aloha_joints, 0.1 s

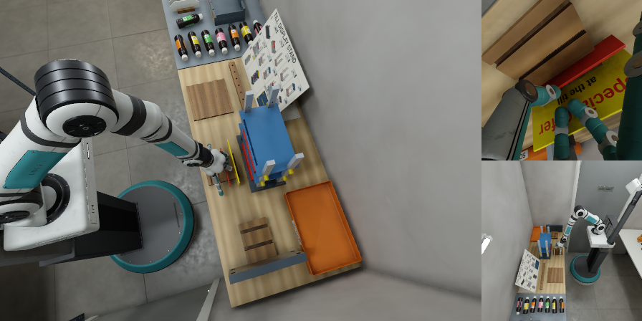R joints -8 48 119 18 -10 -10, 568 55 72, 38 0 -93, 93 0 38, 16, tips 0 -16 146, 111 -36 131, 9 13 146, -10 13 147, -109 -36 133. Torso joints 838. Base. Camera 536 -227 1026, 11 29 -95, 96 -27 3
[-0.132, 0.840, 2.082, 0.307, -0.174, -0.178, 0.10, 0.000, -0.016, 0.146, 0.111, -0.036, 0.131, 0.009, 0.013, 0.146, -0.010, 0.013, 0.147, -0.109, -0.036, 0.133, 0.838, 0.000, 0.000, 0.000]

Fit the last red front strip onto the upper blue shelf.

[-0.155, 0.863, 2.056, 0.350, -0.173, -0.199, 0.10, 0.000, -0.016, 0.146, 0.113, -0.037, 0.129, 0.009, 0.013, 0.146, -0.010, 0.013, 0.147, -0.113, -0.037, 0.129, 0.838, 0.000, 0.000, 0.000]
